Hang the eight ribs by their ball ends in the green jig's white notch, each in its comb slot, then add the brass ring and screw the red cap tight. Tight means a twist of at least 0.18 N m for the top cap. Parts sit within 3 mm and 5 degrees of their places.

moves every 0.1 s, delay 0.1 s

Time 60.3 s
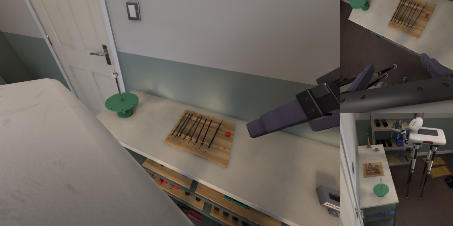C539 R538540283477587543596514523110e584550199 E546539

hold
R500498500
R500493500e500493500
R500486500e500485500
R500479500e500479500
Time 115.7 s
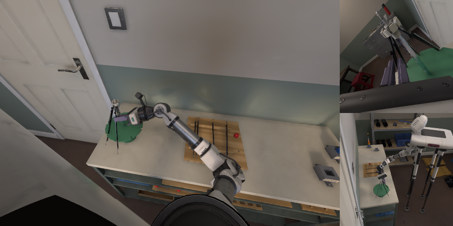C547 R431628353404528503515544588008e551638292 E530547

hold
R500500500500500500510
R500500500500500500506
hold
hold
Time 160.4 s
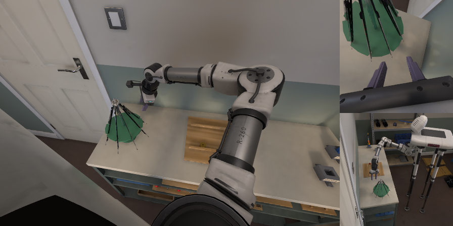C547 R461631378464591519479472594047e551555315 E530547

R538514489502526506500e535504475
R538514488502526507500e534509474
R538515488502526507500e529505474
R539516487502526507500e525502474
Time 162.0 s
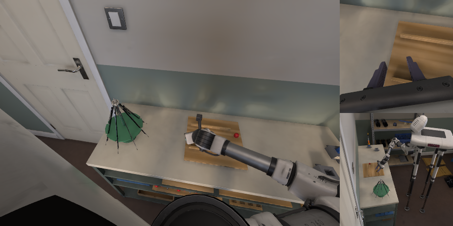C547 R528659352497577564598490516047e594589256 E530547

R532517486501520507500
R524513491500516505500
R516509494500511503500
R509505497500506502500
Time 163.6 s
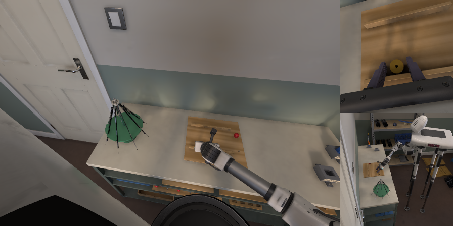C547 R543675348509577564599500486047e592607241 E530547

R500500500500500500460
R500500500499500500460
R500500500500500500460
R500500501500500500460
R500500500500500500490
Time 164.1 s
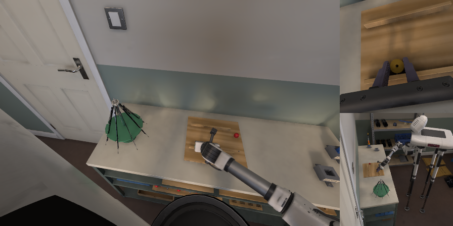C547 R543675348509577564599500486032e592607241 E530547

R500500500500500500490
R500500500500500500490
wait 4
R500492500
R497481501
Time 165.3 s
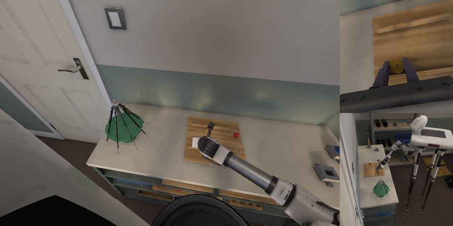C547 R536663349507577563599500489032e593602246 E530547

R444462506499493501500
R443463506498493500500
R443463506498492500500
R442463506499491500500
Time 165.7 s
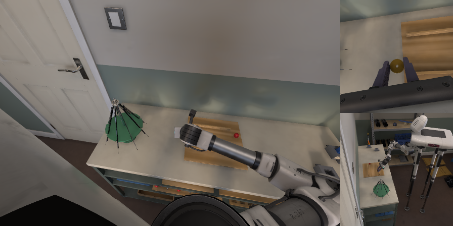C547 R512647351501579562600500499032e590598268 E530547

R442464505499490500500e476482555
R442465504499490501500
R442464504499488501500
R441465503500486500500
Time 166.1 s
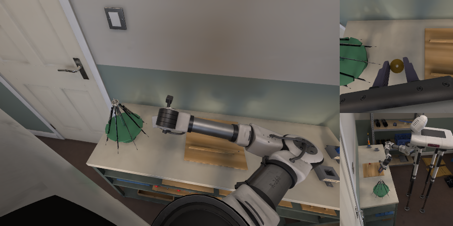C547 R487631353492580560599500513032e579591292 E530547

R440465503501483500500
R440465503502482501500
R441464505502483502500
R443465508503485502500
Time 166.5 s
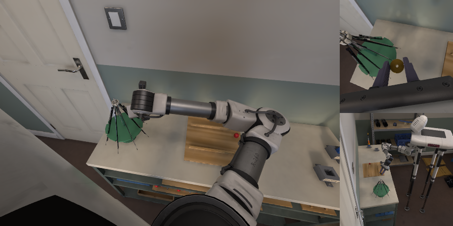C547 R462616354478580556593500536032e564583309 E530547

R450469509503489501500
R459474508502493501500
R472482506502496501500
R483489504
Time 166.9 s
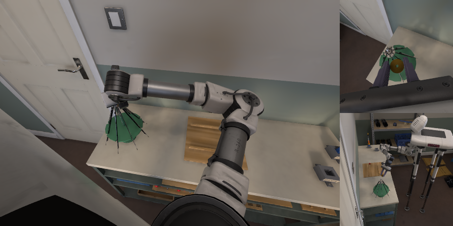C547 R440603357468578554586500551032e549576320 E530547

R493495503
R498499501
hold
hold
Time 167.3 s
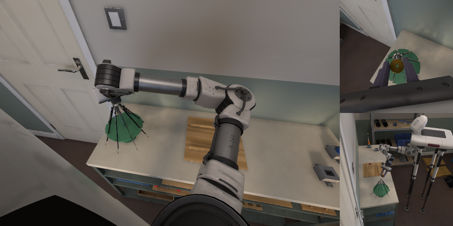C547 R436600358466577555585500552032e544574322 E530547

R497501506500499500500
R494502511
R493503514
R493503513
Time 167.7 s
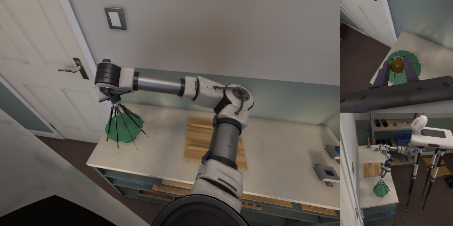C547 R434601361466577554585500553032e543574322 E530547

R495503509
R497503505
R499502502
R500503501
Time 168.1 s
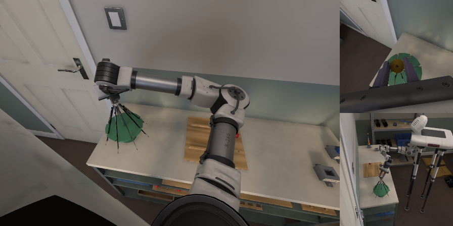C547 R432602365466577554585500553032e541575323 E530547

R500504500
R500505500
hold
hold
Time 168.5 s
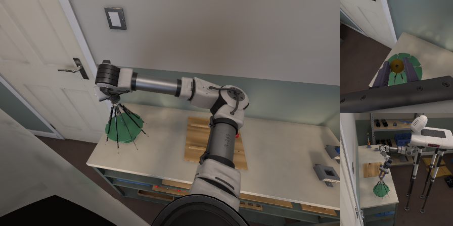C547 R432604365466577555585500553032e541576324 E530547

hold
R500504500
R500508500
R500510500
R500508500
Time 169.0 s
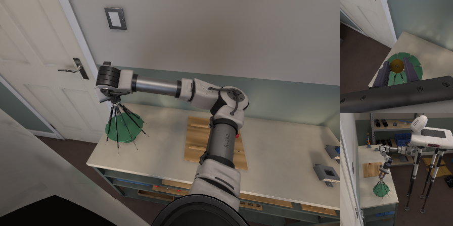C547 R432605365466577554585500553032e541577324 E530547

R500505500
R500503500500500501510
hold
hold
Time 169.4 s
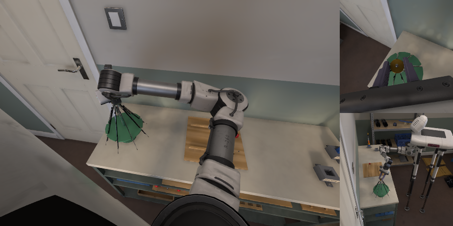C547 R432607365465576555585500553032e542578323 E530547

hold
hold
hold
hold
hold
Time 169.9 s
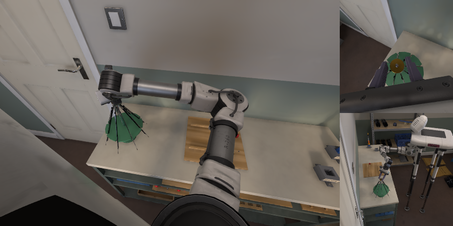C547 R432608365465576555585501553042e542579323 E530547

R503494495
R508488490500499498500
R520489487501494493500
R532494486501488488500
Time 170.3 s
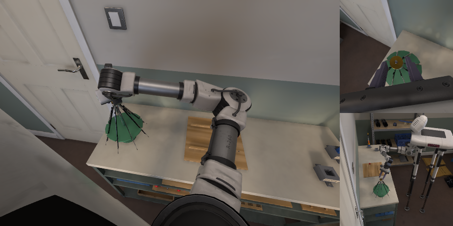C547 R435605362466577554584499554042e543577323 E530547

R546504487501483484500
R556513490500481482500
R561519492500481482500
R561522494500481484500
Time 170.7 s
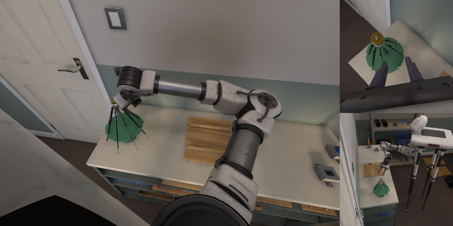C547 R455608357472583548565480573042e557573314 E530547

R561523495500481485500
R561523497499482485500
R561524498498482486500e532507461
R561525499498481487500e529508460
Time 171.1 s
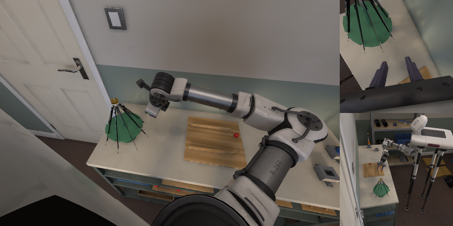C547 R481617356479589541538469587042e575574298 E530547

R561525500498481488500e526508460
R560525501498482488500e520505464
R559526502497482489500e516506468
R560526503496481489500e512506473
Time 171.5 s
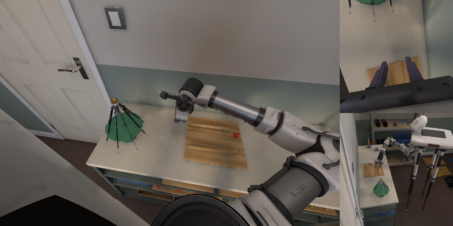C547 R507627356485593533507467594042e586576281 E530547

R560525504496481490500
R559527504496482491500
R559527505495483492500
R560526505494483492500
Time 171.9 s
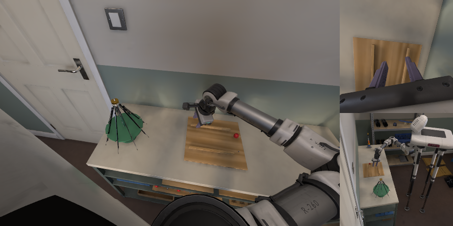C547 R532640358490596524478474594042e591580270 E530547

R559526505494483493500
R559526505494484493500
R559527505494485494500
R558526504493485495500e498510505
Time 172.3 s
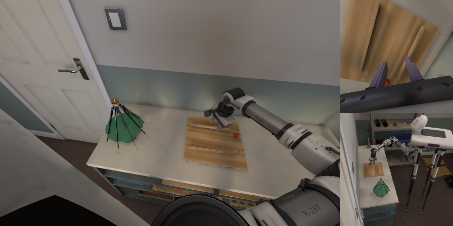C547 R558651360495599513454486588042e592582267 E530547

R558526503493487496500
R557526502494488496500
R551523501495491496500
R542519500496493497500
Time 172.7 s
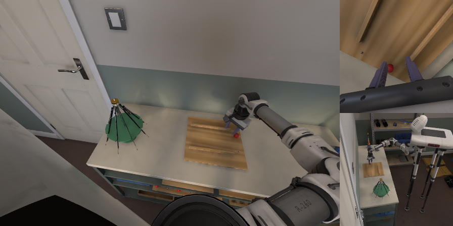C547 R582662361498600503438496578042e591586270 E530547

R529513500497495498500
R517508500
R508503500
hold
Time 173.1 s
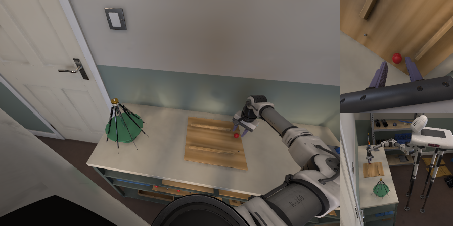C547 R593668361500600500433500575042e589589273 E530547

hold
hold
R500508503500499500500
R500516504
R499519503
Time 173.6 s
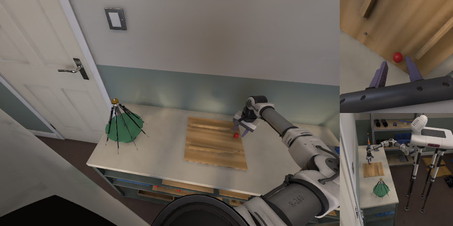C547 R594669362500600500433500574042e589589273 E530547

R499517501
R500513501
R500508500
R500504500
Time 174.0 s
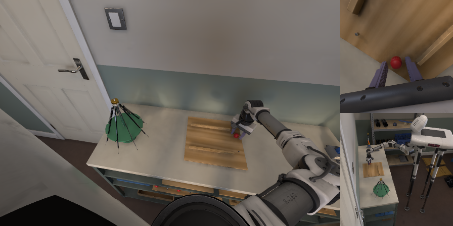C547 R594676362500600500433500574042e588593275 E530547

hold
hold
R500500500500500500460
R500500500500500500460
R500500500500500500460
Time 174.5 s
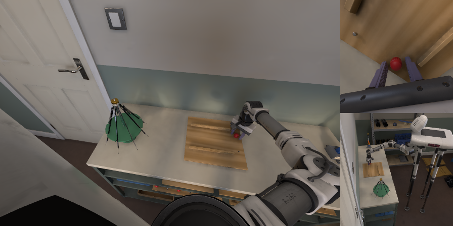C547 R594677362500600500433500574042e588594275 E530547

R500500500500500500462
hold
hold
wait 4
R500492500
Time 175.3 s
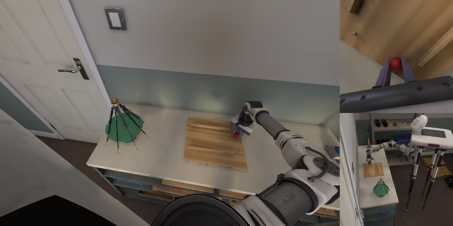C547 R594677362500600500433500574025e588594275 E530547

R497482500501499500500
R484472501504495498500
R468466502507489496500
R455464502509485494500
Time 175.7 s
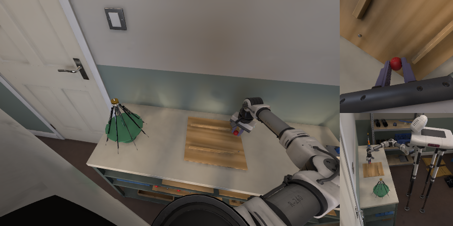C547 R589668363502600504429499571025e589590273 E530547

R449465502510484494500e506481486
R447466502509483494500e504483491
R447465501508482495500
R447464501508482495500
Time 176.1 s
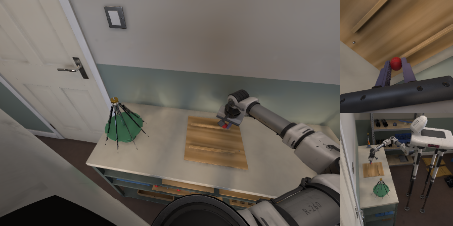C547 R568652363509598519414498551025e592581267 E530547

R446466500507482495500
R447464500506481496500
R447464500505481496500
R446464500504481496500
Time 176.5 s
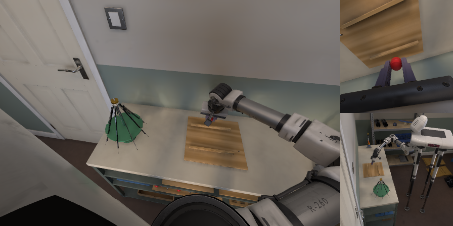C547 R545637363509595532403500526025e591571269 E530547

R446464499502480496500e489483521
R447464498501480496500e487482522
R447465498500480496500
R446465498498480497500
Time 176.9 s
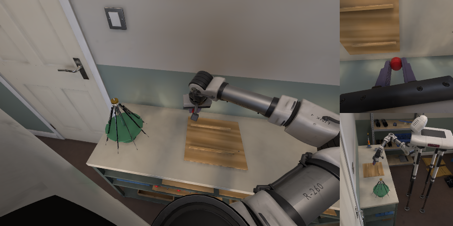C547 R522622362505593537400507497025e586563277 E530547

R446465497496479497500
R446466497495479497500
R445467497494479496500
R444470498492479496500
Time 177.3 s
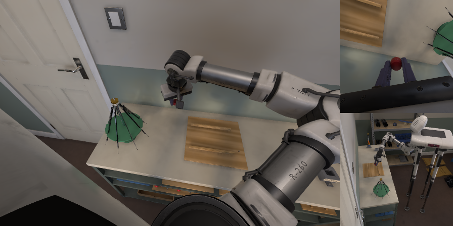C547 R499607361499595532406510466025e577554289 E530547

R442473498491480496500e459492541
R440478499490481497500e454506546
R439484501489482497500e447508545
R439492503489484497500
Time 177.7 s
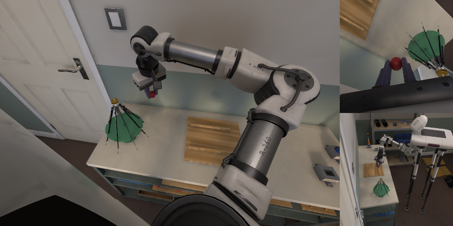C547 R474596360497598517421508439025e559551307 E530547

R438498505491486496500
R438505507493489497500
R440511509495492498500
R448515509497495499500
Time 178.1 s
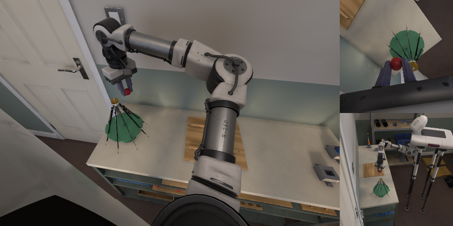C547 R448596362500600503435502424025e533552322 E530547

R458515508498497500500
R472511507499498500500
R483507505
R492503502
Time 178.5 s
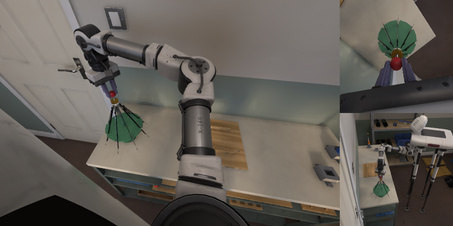C547 R432601365501600500438501421025e514556327 E530547

hold
hold
hold
R501501499
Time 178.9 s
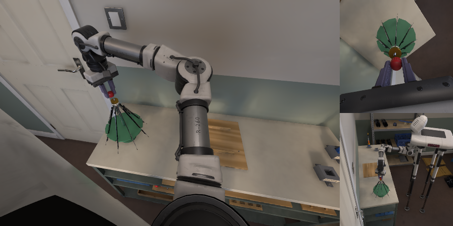C547 R430602365501600500438501421025e512556328 E530547

R503501498
R505501497
R505501497499500501500
R505502497
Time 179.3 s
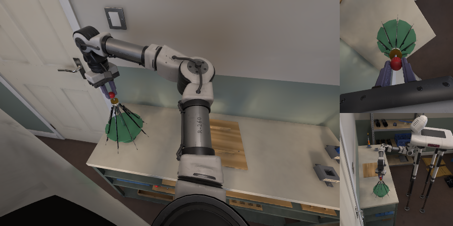C547 R432602364500600500438501421025e513556327 E530547

R504503497
R503503498
R501503499
R500504500
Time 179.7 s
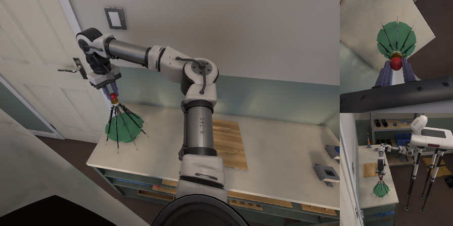C547 R433603363500600500438500421025e516557327 E530547

R500505500
R500505500
R500505500
R500504500
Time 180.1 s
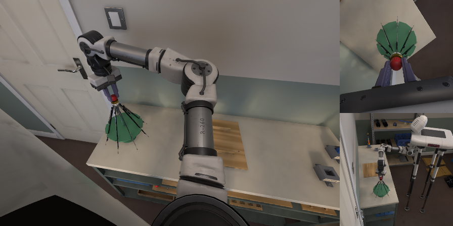C547 R433605363500600500438500421025e516558328 E530547

hold
hold
R501501500499523500500
R501500500499547500500
R501500500500557500500
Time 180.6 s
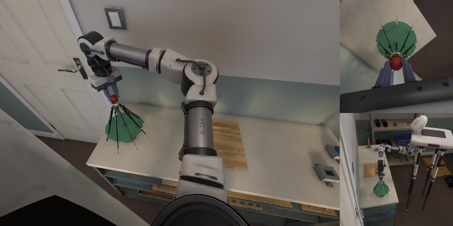C547 R433606363500600500429499429025e516557328 E530547

R501500500500557500500
R501500500499557500500
R501500500500557500500
R501500500500557500500
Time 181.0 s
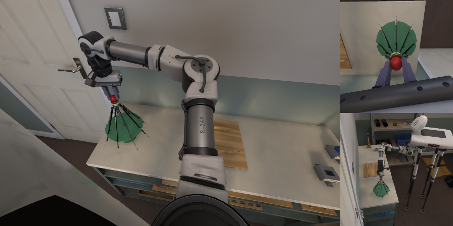C547 R433606363500600499400500505025e516554327 E530547

R500500500500557500500e498486496
R500500500500557499500
R500500500500557499500e499500500
R500500500500557499500
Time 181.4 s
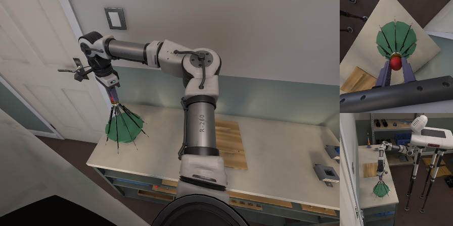C547 R433606363500600499437500577025e516549325 E530547

R500500500500557500500e500498499
R500500500500557500500e500502501
R500500500500557499500
R500500500500558500500e499496499
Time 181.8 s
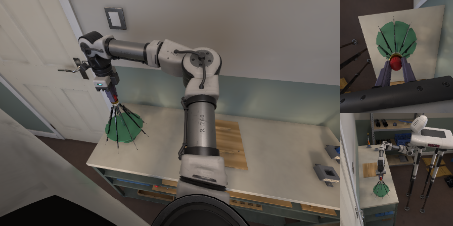C547 R433606363500600499505501600025e516550325 E530547

R500500500500558500500e500503501
R500500501500557499500
R500500501500557499500e498497499
R500500501500557499500e500502501
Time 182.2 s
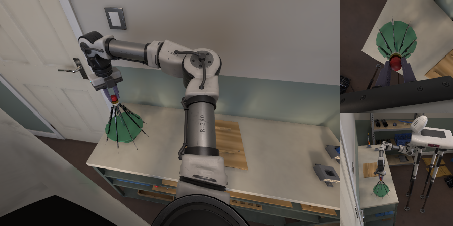C547 R433606363500600499584501555025e516549325 E530547

R500500501501557499500
R500500501501557499500e499497499
R500500501500557499500e499501500
R500500501500557499500
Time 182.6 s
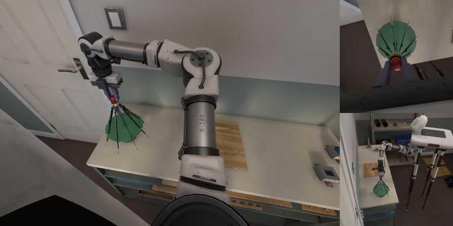C547 R433606363499600499597500475025e516549325 E530547

R500500501500557499500e498497499
R500500501500558499500e499505502
R501500501500558499500
R501500501500557499500
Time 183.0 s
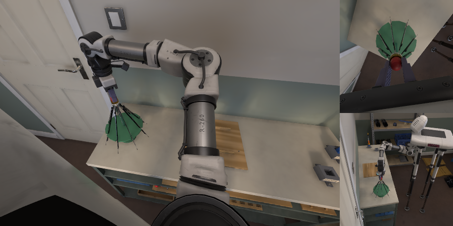C547 R433606363499600499546500411025e516550325 E530547

R501500501500553499510e494482494
R501500501500534499509
R501500501500513500500
hold
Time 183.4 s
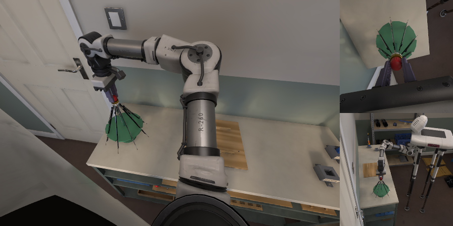C547 R433606363500600499477499403025e515545324 E530547

hold
hold
R500500500500496499500
R500500500500477500500
